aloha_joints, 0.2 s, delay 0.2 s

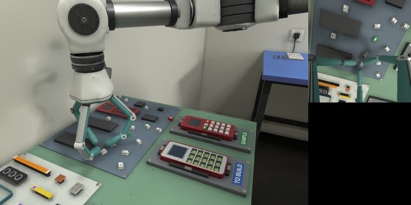R joints 85 -12 -88 61 -101 89 61, 487 260 795, 0 0 -100, -98 -21 0, 21, tips 0 -17 167, 15 9 167, -15 9 167. Torso joints 277. Base. Camera 117 402 1105, 70 -57 -43, -63 -78 -1
[1.492, -0.209, -1.530, 1.071, -1.766, 1.552, 1.063, 0.12, 0.000, -0.017, 0.167, 0.015, 0.009, 0.167, -0.015, 0.009, 0.167, 0.277, 0.000, 0.000, 0.000]

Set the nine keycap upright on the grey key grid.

[1.480, -0.207, -1.539, 1.069, -1.773, 1.540, 1.061, 0.06, 0.000, -0.012, 0.167, 0.011, 0.006, 0.167, -0.011, 0.006, 0.167, 0.277, 0.000, 0.000, 0.000]
